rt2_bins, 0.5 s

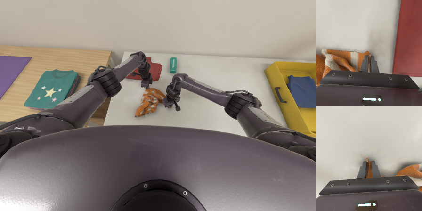R 435 -67 12, 0 0 -100, -49 87 0, 14. L 587 113 16, 0 0 -100, 98 -21 0, 6. Base. Head 3 66. Camera 114 2 735, 40 2 -91, 5 -100 0

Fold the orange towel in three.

0 129 127 136 128 127 129 238 128 128 135 128 128 130 239 128 128 128 128 128
